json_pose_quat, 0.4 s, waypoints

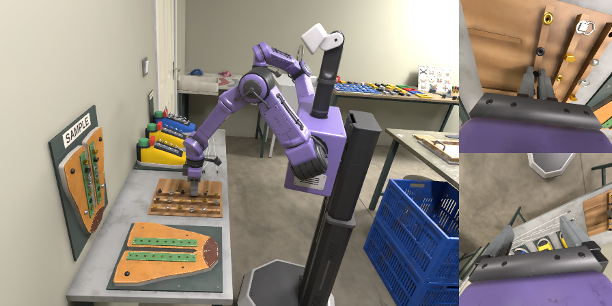R 325 -224 318, 0 0 -100, 0 100 0, 94. L 470 181 28, 0 0 -100, -28 96 0, 13. Base. Camera 141 1113 707, 19 -87 -45, -97 -25 8
{"right": {"position": [0.325, -0.224, 0.318], "rotation": [0.000, 0.000, 1.000, 0.000], "gripper": 0.094}, "left": {"position": [0.470, 0.181, 0.028], "rotation": [0.000, 0.144, -0.990, 0.001], "gripper": 0.013}, "base": [0.000, 0.000, 0.000]}

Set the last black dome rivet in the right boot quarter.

{"right": {"position": [0.326, -0.224, 0.318]}, "left": {"position": [0.470, 0.181, 0.036], "rotation": [-0.001, 0.143, -0.990, 0.001], "gripper": 0.000}}
